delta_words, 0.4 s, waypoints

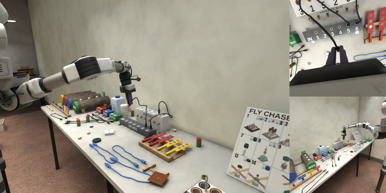R -107 294 1159, 11 99 8, 63 -1 -78, 13. Base. Camera 504, -1 22 98, 100 4 0

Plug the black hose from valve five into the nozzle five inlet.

R right 78 up 9 away 85 tipaway 18 cw 1 tipright 23 close 12 B500500500
